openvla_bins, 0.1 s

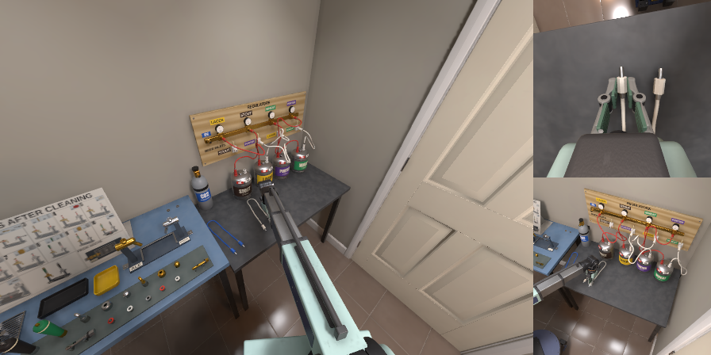R 35 258 1040, 18 92 36, -85 32 -41, 14. Head -4 38. Camera 865, 0 -79 -62

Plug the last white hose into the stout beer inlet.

127 127 127 128 128 128 0 128 128
